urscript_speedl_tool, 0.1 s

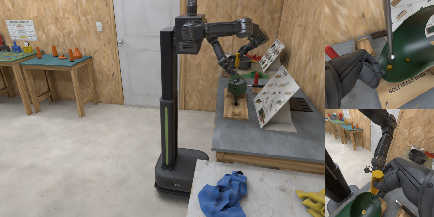R 541 425 1724, -53 85 -7, -14 0 99, 11, tips 13 26 103, 12 61 104, 5 38 52, -9 36 47, -19 36 42. L 542 646 1752, -11 86 -49, -96 3 27, 0, tips 17 -37 68, 16 -33 101, 5 -36 63, -9 -34 55, -19 -32 50. Base. Camera 1595, -1 43 90, 100 3 0

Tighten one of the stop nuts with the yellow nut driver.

speedl(in_tool([-0.011, 0.005, 0.022, 0.00, 0.00, 0.00]), a=5) # right
rq_move(255) # right
set_thumb([0.000, 0.000, 0.000]) # right
set_index([0.000, 0.000, 0.000]) # right
set_middle([0.000, 0.000, 0.000]) # right
set_ring([0.000, 0.000, 0.000]) # right
set_little([0.000, 0.000, 0.000]) # right
speedl(in_tool([0.000, 0.000, 0.000, 0.00, 0.00, 0.00]), a=5) # left
rq_move(255) # left
set_thumb([0.000, 0.000, 0.000]) # left
set_index([0.000, 0.000, 0.000]) # left
set_middle([0.000, 0.000, 0.000]) # left
set_ring([0.000, 0.000, 0.000]) # left
set_little([0.000, 0.000, 0.000]) # left
set_base([0.000, 0.000, 0.00])
